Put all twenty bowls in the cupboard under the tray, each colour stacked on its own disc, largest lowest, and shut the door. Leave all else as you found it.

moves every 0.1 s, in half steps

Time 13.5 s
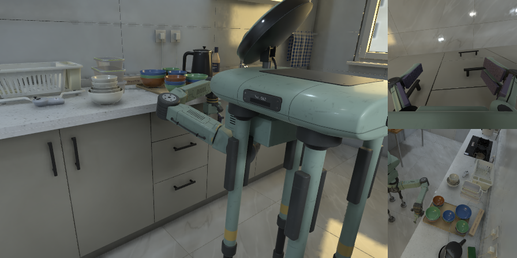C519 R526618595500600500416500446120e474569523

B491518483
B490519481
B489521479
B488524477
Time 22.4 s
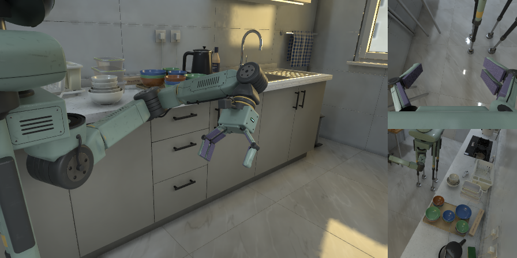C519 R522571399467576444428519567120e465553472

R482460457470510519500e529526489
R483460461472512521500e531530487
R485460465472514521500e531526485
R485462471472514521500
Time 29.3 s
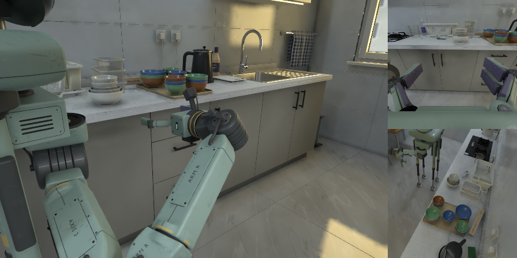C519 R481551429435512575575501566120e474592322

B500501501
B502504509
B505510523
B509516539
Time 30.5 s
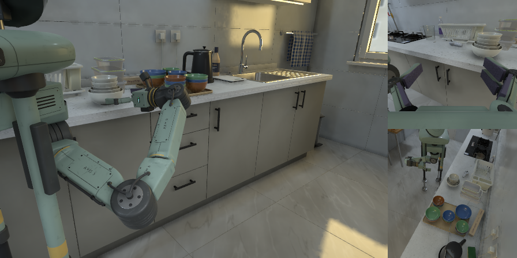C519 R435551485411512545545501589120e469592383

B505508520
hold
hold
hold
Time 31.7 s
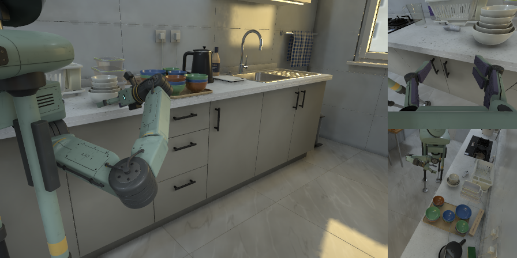C519 R422561495419538545551509585086e469579386

R466554525474504478460
R466558525476500480460
R468562525481496484462
R470564521485492487500
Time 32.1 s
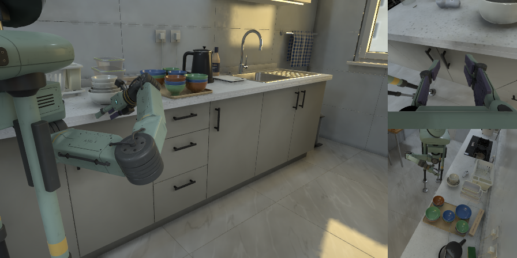C519 R415574500425555536552516584050e472566391

R470566519487490491500
R471564517491490493500e517492539
R473564512496488496500e515504537
R471566511500486502500e515526533
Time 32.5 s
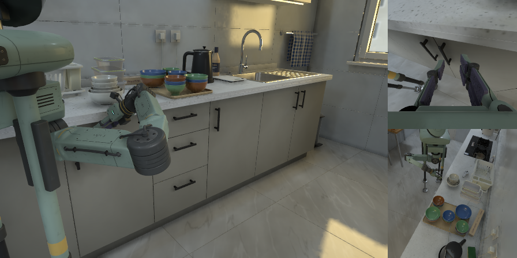C519 R409588504424560525544519588034e476565400

R471568509505484506500
R470566507509486509500
R468566505511486513500
R468566503514486519500
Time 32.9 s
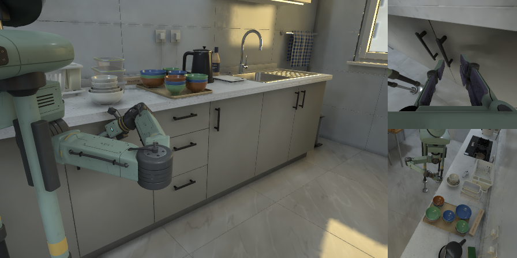C519 R402603505416551520532517593034e478578406

R472560498516490523500
R471556492518494527500
R471552488521496528500
R475546486519500529500
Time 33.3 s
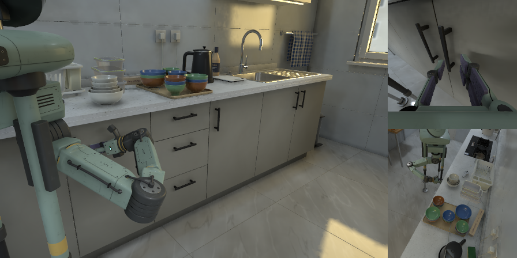C519 R395615503407529522525509596034e471602402

R475538484519506529500
R475528484519510529500
R471522488516510525500
R463520493514510521500
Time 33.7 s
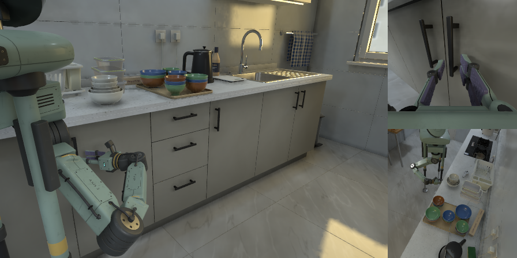C519 R389621500405506531531502595034e456620392

R460516503509506513500
R461512511505502506500
R467510511502500502500
R477506510
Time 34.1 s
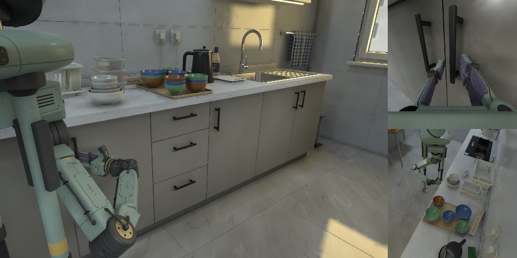C519 R381624502405499533533500595034e450626392

R488504505
hold
hold
R500500500500500500466
hold
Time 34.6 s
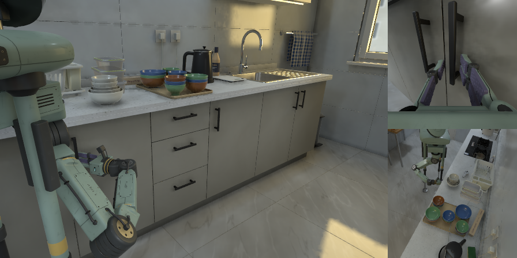C519 R380624503405500533533500595034e451627393

hold
hold
hold
hold
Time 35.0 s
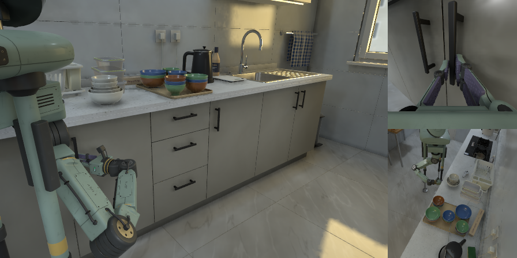C519 R380624503405499533533500595014e451627393

hold
hold
hold
hold
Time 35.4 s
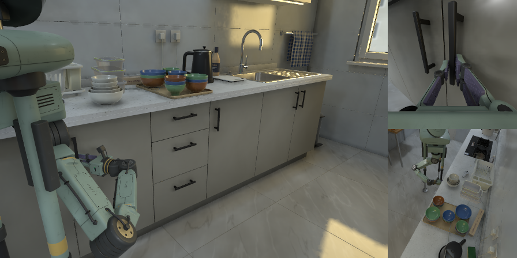C519 R380624503405499533533500595013e451627393

R508500495500500498500
R513500489500498498500
R521500482500496496500
R528500475497494494500
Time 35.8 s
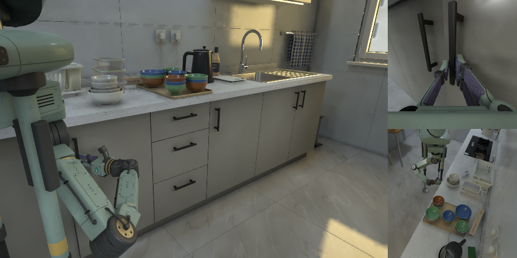C519 R382624501405500531531500595013e451625392

R537500469497494492500
R545500464497492492500
R555500459497490490500
R562500456497490490500
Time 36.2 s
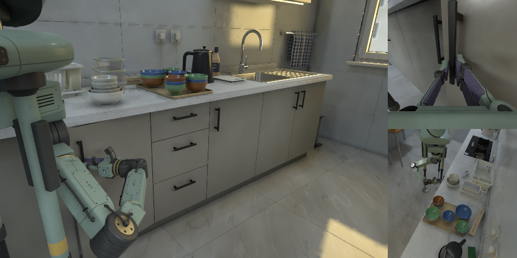C519 R392624493403505523523500597013e453619388

R574500455497490486500
R581500457497490484500
R587500458497492484500
R593500462496492482500
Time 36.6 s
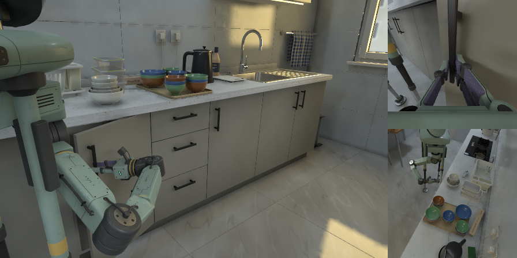C519 R409624483402515515515500599013e457610384

R596500468496494482500
R596500474496496482500
R599500479496496480500
R599500485496496480500
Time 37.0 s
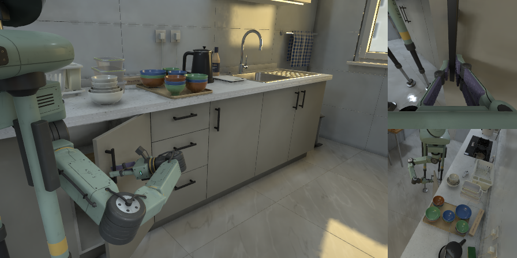C519 R428624477404526511511500599013e461601384

R602500491496498478500e532452519
R598500497496498478500e532452523
R599500503496500478500e531458529
R603500507496502476500e531456533
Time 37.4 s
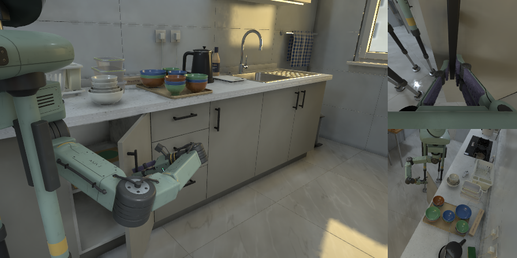C519 R449623475408539508508499600011e468592389

R602500515498504476500e533436535
R602500521496506476500e534430541
R601500525496508476500
R597500530496508476500
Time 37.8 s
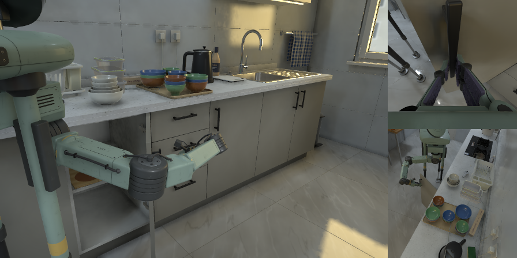C519 R474623479417555508509499600013e475581399

R598500538496508476500
R594500542494508476500
R592500546494510476500
R589500551494510476500
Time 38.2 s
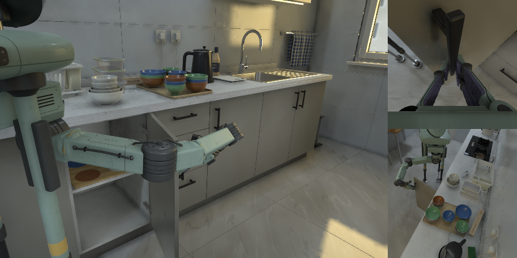C519 R494623488426567510513499599014e480576413

R587500555494510476500
R583500559494510476500
R573500556494510478500
R565500553492510479500
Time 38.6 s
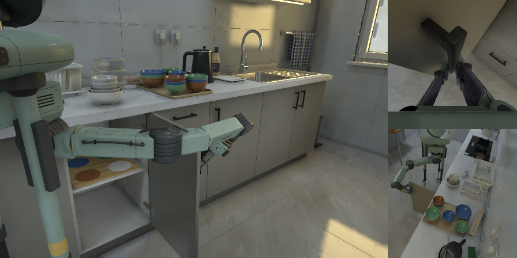C519 R511623501437577513519498598013e482573432

R552500546492508483500
R545500538493508487500
R534500527495506488500
R526500518
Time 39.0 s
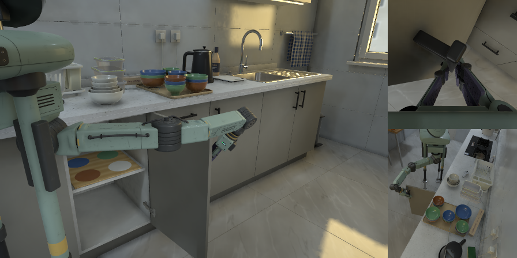C519 R519623511445582515523498597012e481571446

R517498507494502495500
hold
R505498494
hold
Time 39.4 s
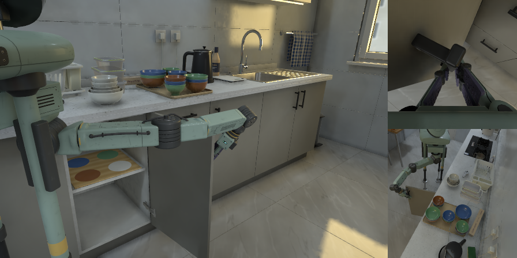C519 R520623513446583515524499597012e481571450

R500500500500500500500
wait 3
R500500500500500500500
hold
hold
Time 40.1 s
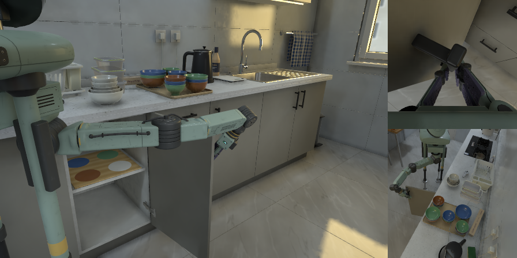C519 R520623513446583515525498597012e481571450

hold
R500500500500500500515
hold
hold
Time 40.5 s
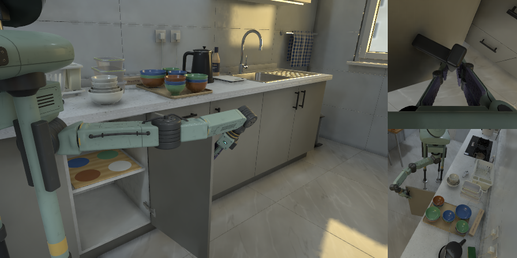C519 R520623513446583516525498597022e481571450

hold
hold
R507498493498504500500
R521494484496514500500
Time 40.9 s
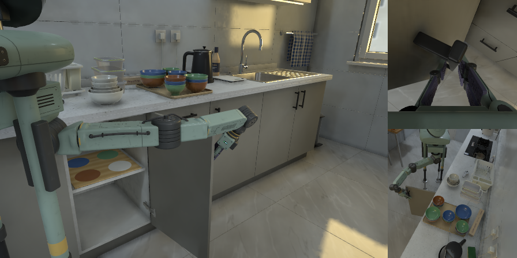C519 R522623512446583516527499596027e481571450

R532490481498526500500
R541488482500534502500
R543488488500536502500
R544490494500536498500
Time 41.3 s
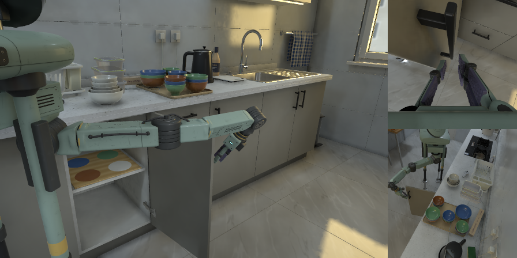C519 R530621509451582528550500587027e481570448

R546490496498538496500
R546488500498536496500
R546490502497536494500
R546490502495536494500
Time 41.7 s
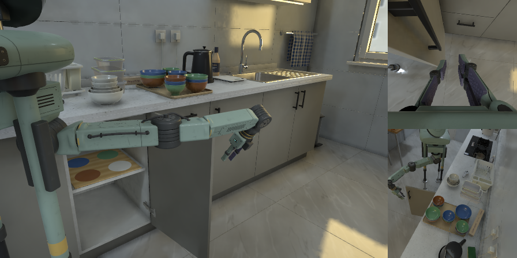C519 R540618508463585538572500570027e481569446

R546490498494536497500
R540490497494536497500
R535488489494536497500
R529482481494536501500
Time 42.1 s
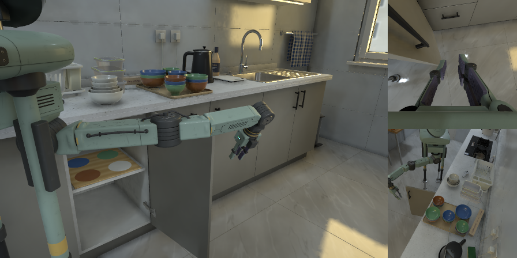C519 R548616507476587542588501548027e482566444

R514480473494532505500
R495480460495526506500
R469478444495516510500
R446474436497508514500
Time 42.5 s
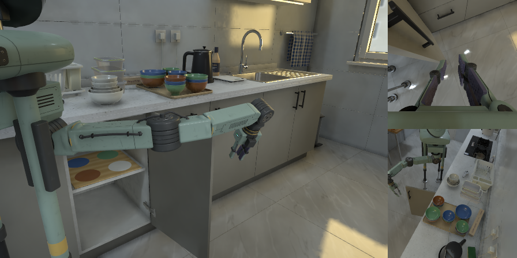C519 R545611497477588543594509532027e482563428

R428472436500500518500
R415470443502490520500e483484415
R406468454502482520500
R403466466502478518500
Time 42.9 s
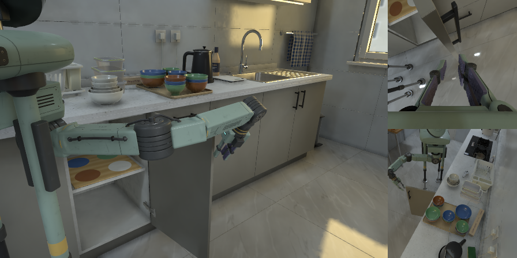C519 R527605486464584541590520539027e478559408

R398466481502474518500
R395464495503472516500
R398462509505472512500
R397460517509474511500
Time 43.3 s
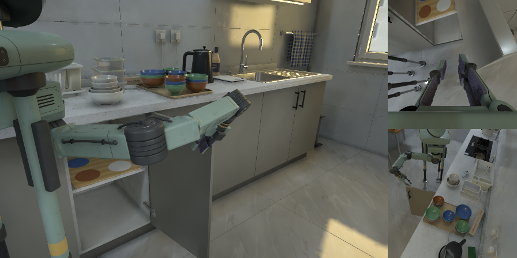C519 R505597486450579535579526555027e475558399

R400460523513480509500e490498477
R400460529517482509500e488502473
R404460528519486506500e488506473
R404458532523490506500e485514467
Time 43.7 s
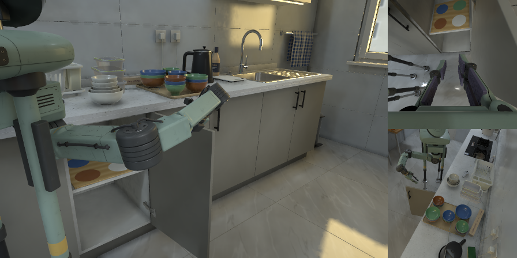C519 R483589491442572538571522566027e472558393

R404456532527494506500e485520467
R407456534529498506500e485526467
R408458532530500503500e483530465
R416460529530500503500e485532471
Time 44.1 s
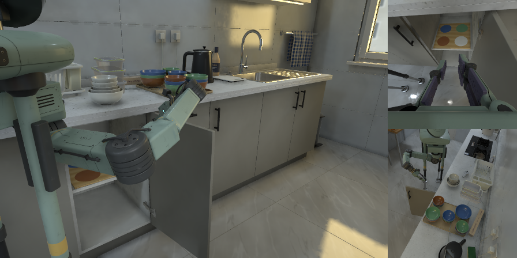C519 R463580498441562551570510570027e468562386

R430466524526500504500e488530477
R446472521522502504500
R463480515516502503500
R477486510510500501500
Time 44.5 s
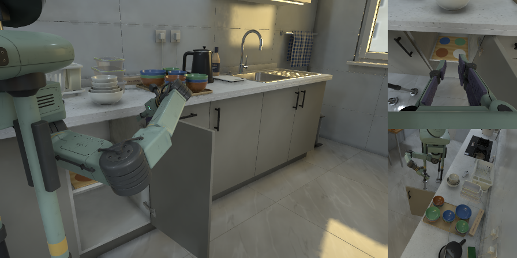C519 R453575502440554559571502570027e466567382

R488494505506500501500
hold
hold
hold
hold
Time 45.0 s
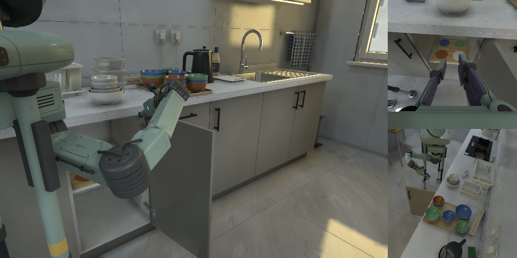C519 R451574502440552561571500570027e466568381

R501488512
R504476524500502500500
R507462538500508502500
R508450547502512504500
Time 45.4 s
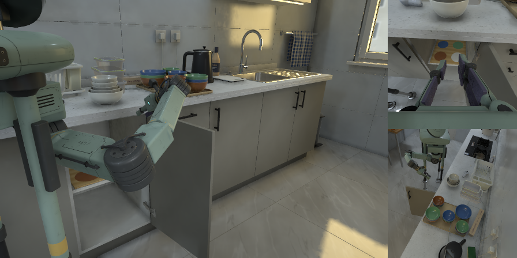C519 R452569507441552562573501568027e468565385

R509436559502516504500
R510428567504522502500e509436533
R512422567504524502500
R514418567504526502500
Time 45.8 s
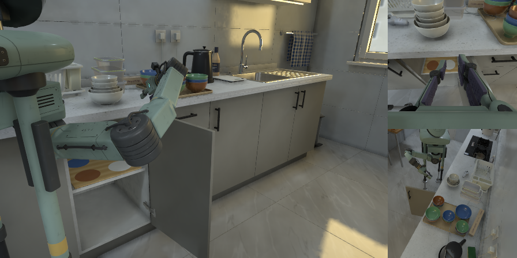C519 R454554521450550571582501557027e471552393

R514422565504528500500
R512420565506528499500
R514416565506528501500
R515418561506526501500e493446539
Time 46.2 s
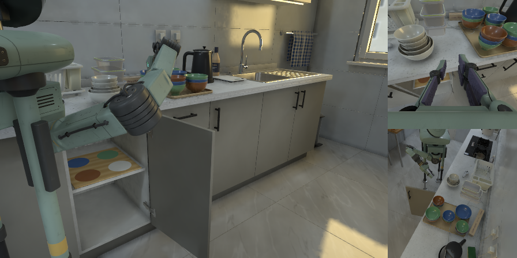C519 R457539533463548580591500542027e469536401

R515416561508524501500e506474548
R515418561510522503500e515490555
R517424555512520503500e515496553
R514432549512516503500e512498549
